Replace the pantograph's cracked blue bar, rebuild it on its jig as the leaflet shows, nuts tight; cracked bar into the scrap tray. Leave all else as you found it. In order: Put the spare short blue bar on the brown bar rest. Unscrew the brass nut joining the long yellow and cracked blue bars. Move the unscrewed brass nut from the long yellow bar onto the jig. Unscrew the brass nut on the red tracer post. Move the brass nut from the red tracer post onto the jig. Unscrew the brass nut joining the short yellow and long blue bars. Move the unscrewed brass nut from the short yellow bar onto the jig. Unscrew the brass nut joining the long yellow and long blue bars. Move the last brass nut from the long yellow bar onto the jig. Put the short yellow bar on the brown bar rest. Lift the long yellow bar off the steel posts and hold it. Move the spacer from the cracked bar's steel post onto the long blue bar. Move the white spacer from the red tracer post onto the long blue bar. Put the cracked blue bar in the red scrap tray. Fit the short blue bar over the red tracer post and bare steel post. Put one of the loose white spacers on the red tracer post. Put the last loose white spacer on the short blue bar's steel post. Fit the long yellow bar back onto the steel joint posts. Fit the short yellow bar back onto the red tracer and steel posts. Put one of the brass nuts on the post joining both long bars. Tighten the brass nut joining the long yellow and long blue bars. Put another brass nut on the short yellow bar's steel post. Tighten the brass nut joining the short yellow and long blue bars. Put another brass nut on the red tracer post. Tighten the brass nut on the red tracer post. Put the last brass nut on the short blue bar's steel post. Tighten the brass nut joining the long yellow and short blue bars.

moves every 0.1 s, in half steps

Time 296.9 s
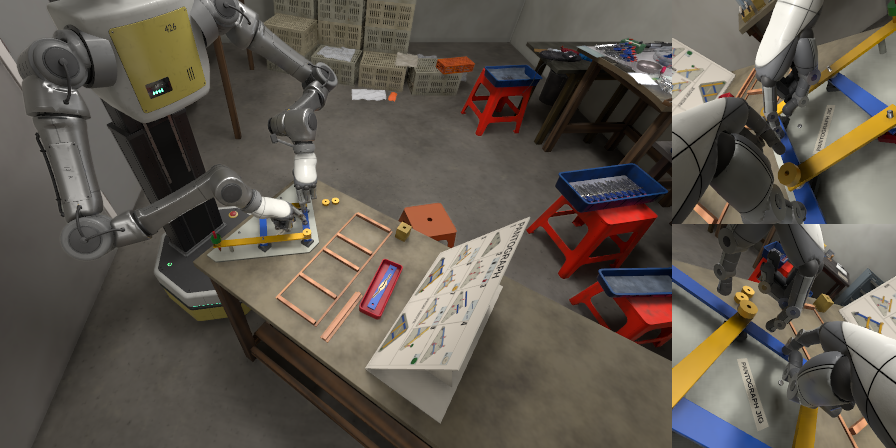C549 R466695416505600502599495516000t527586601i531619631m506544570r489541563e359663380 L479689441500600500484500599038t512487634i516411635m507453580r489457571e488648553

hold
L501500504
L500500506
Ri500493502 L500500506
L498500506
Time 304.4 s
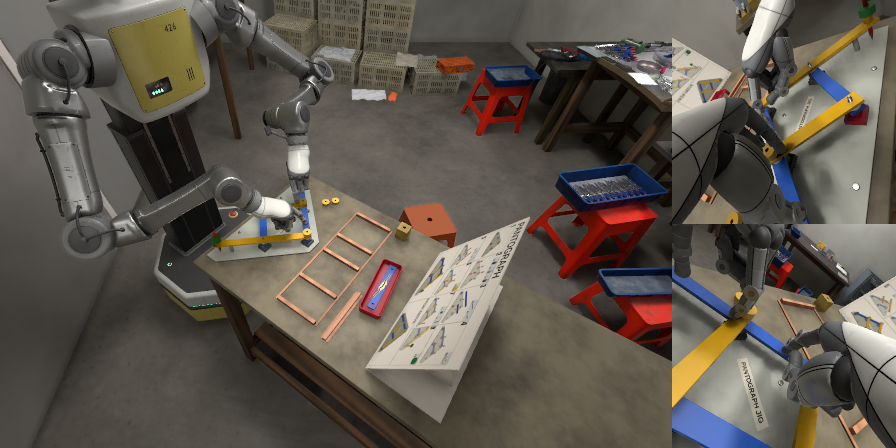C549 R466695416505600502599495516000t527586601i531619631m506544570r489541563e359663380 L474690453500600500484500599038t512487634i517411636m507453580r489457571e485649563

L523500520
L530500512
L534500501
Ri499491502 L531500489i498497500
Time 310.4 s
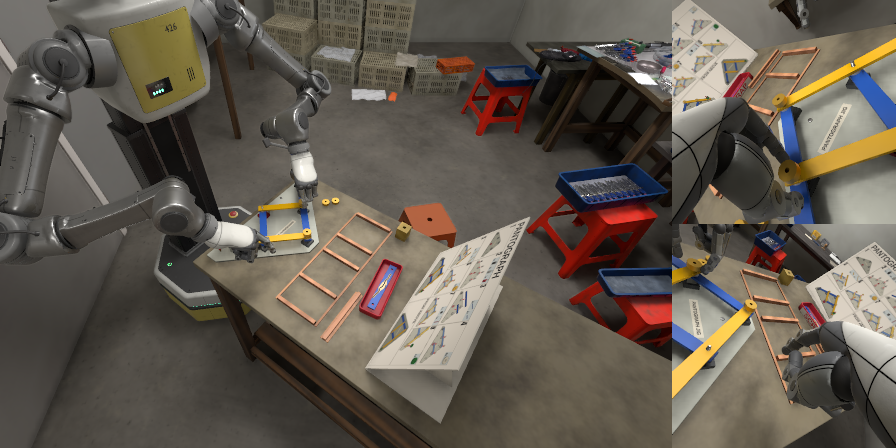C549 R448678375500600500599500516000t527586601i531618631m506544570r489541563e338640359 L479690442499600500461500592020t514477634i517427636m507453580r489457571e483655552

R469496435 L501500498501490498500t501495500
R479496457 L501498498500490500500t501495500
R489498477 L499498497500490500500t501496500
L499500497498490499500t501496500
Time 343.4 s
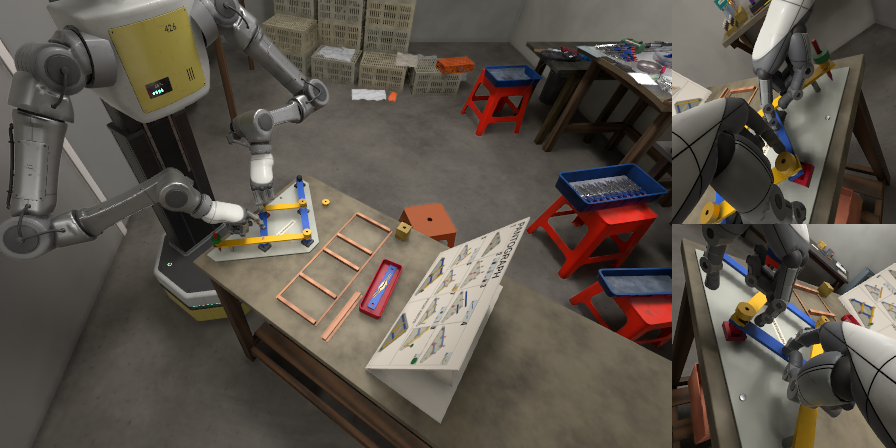C549 R435695411505600502599495516000t527586601i531619631m506544570r489541563e326660377 L447690440500600500484500599038t512487634i516411636m507453580r489456571e481658543

R496502501 L500500500500496500500t500498500i500504500
R496484501 L501500498500492500500t501497500i500505500
R496454499 L499498497500492500500i500505500
R501428492i499492502 L499498497500490500500i500505500
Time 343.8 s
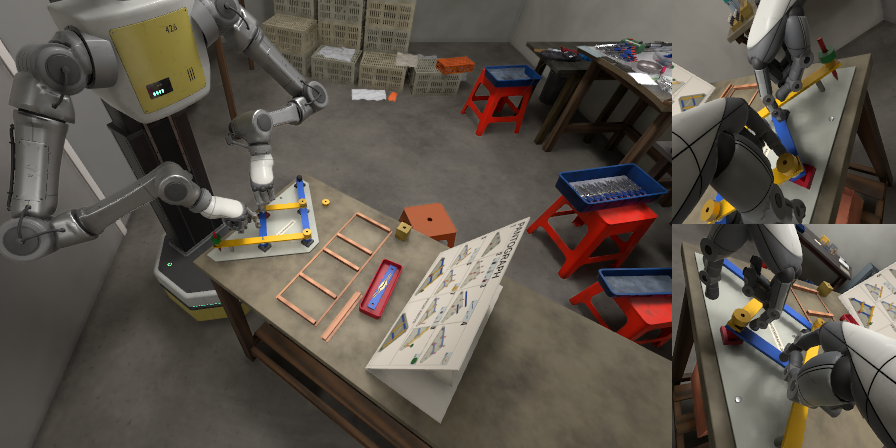C549 R435689410501600500599499516000t527586601i529607635m506544570r489541563e329658375 L448690439499600500479500598033t513485634i516416636m507453580r489456571e480659542

R508432465i501506498 L499498497501490498500t500498500i500505500
R514450433i502510497 L499500497501490498500t500498500i500505500
R519472412i502511497 L499500497500490500500t500497500i500501500
R521486401i501506498 L501498496500490500500t501497500
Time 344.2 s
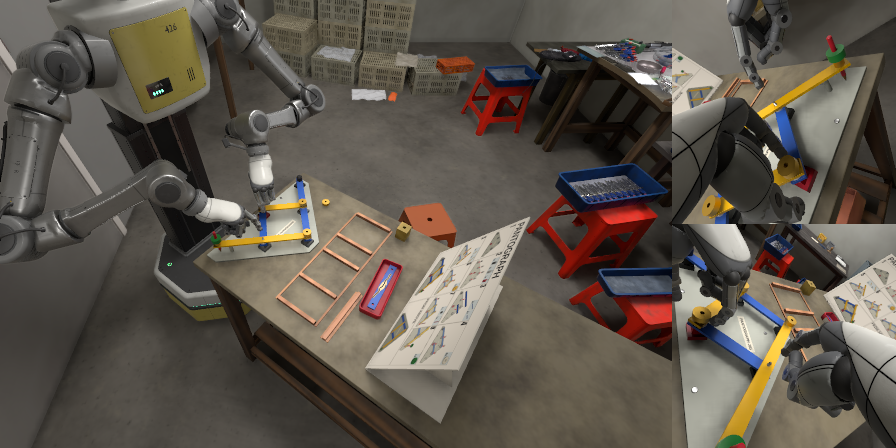C549 R438680395500600500599500517000t527586601i531617632m506544570r489541563e331648365 L448690438500600500471500596029t513482634i516420636m507453580r489456571e478662540

R521490400e498456470 L501498498500490500500t501496500
R521490401 L499498497500490500500t501496500
R518492409 L499500497498490499500t501496500
R517494417 L501500498498490499500t501496500
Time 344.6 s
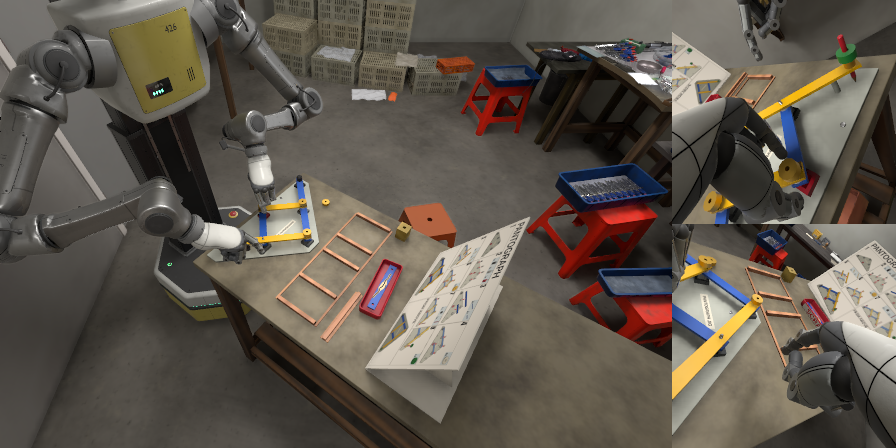C549 R442678374500600500599500517000t527586601i531618631m506544570r489541563e331638359 L448690437500600500464500593025t514477634i516419636m507453580r489456571e475663539

R514494439 L501500498500490500500t501496500
R509496461 L501498498500488500500
R504496482 L499498497500490500500t501497501
L501498498500490500500t501497501
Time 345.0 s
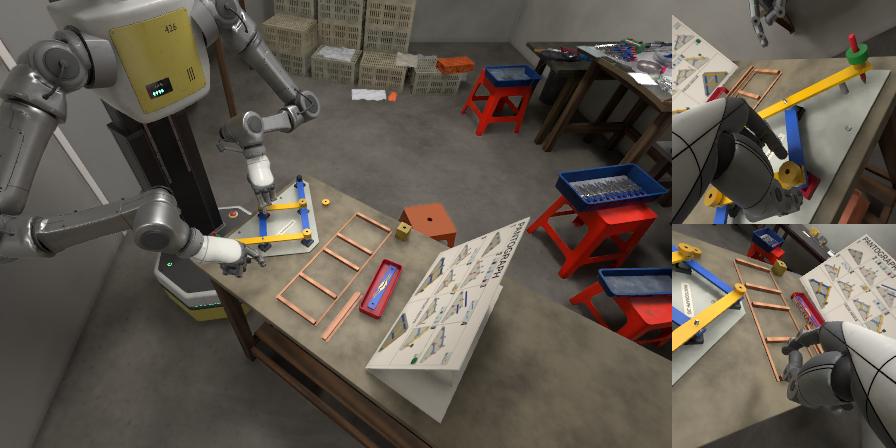C549 R444678366500600500599500516000t527586601i531618631m506544570r489541563e332635356 L448690436499600500457500590021t515474634i516419636m507453580r489456571e473665537

L501498498501490498500t501496500
L501498498501492498500t501495500
L500500500500496500500t501495500
Lt500500499i500501500
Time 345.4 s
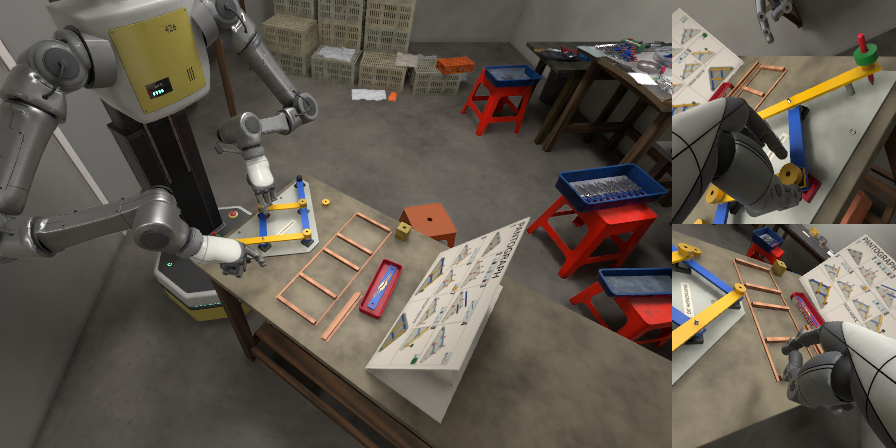C549 R444678366500600500599500516000t527586601i531618631m506544570r489541563e332635356 L448690436500600500453500588017t515470635i516419636m507453580r489456571e471667535

Lt500496498i500506499m500500499
Lt501490497i501512498m500500497r500500497
Lt501484496i502517497m500500496
Lt501484496i502513497m500500496r500500497
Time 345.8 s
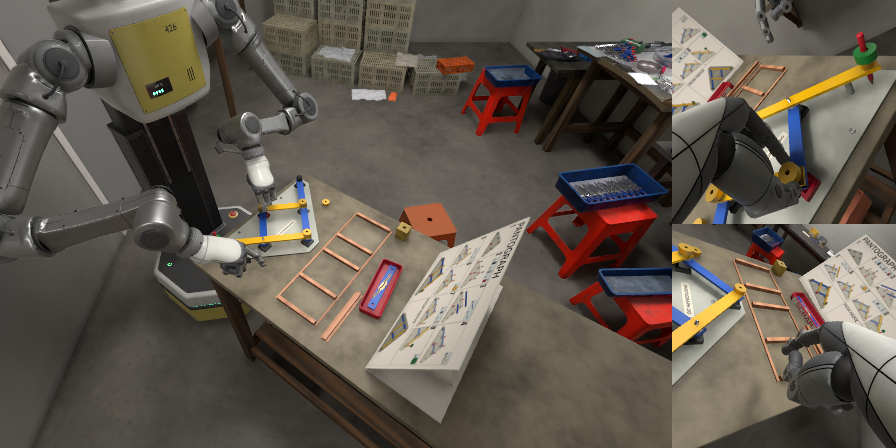C549 R444678366500600500599500516000t527586601i531618631m506544570r489541563e332635356 L448690436500600500453500588009t516467633i517431634m507453577r489456568e471667535

Lt501484496i501510498m500500497r500500497
Lt501483495i501510497m500500497r500500497
Lt501483495m500500497r500500497
Lt501483495m500500497r500499497
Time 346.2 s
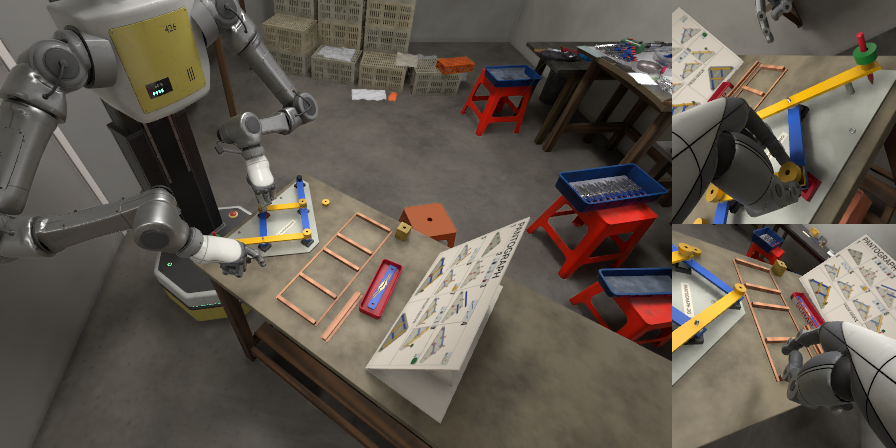C549 R444678366500600500599500516000t527586601i531618631m506544570r489541563e332635357 L448690436500600500453499588008t516467634i517431634m507453573r489456565e471667535

L500498500t501483495m500500497r500499497
Lt501483495m500500497r500499497
L500498500498504499500t501483495m500499497
L500498500498520499500t501483495r500499498e528478510
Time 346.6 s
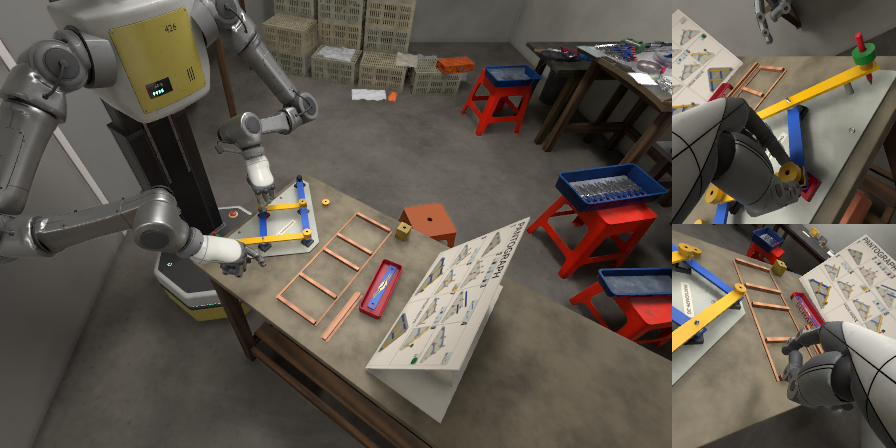C549 R444678366500600500599500516000t527586601i531618631m506544570r489541563e332635357 L448690436500600500455500589008t516467634i517431634m507453569r489455562e471667535

L500498500500538500500t501483495m500499498
L500498500500548500500t501483495m500499499r500498499
L500498500499552502500t501483495
L500498500499552502500t501483495
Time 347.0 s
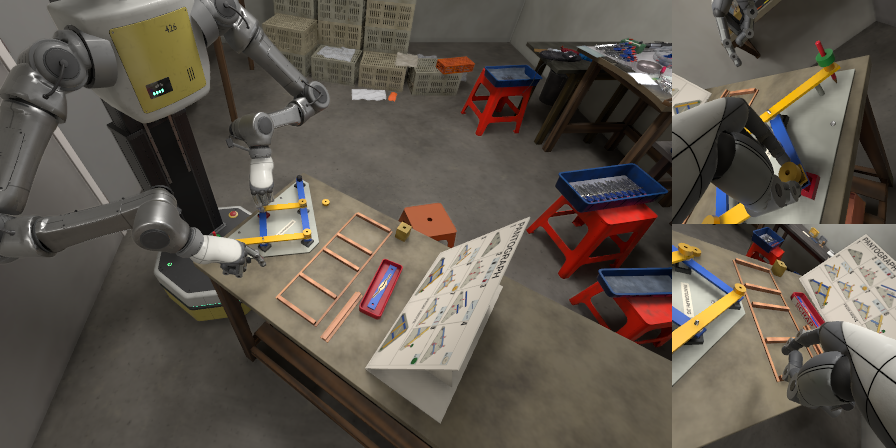C549 R444678366500600500599500516000t527586601i531618631m506544570r489541563e332635357 L448690436500600501488499599009t516467634i517431634m507452568r489453560e481658539

L499498502497550501500t501483495
L499498502497550501500t501483495
L500498500499550502500t501483495
L498498499499552502500t501484495
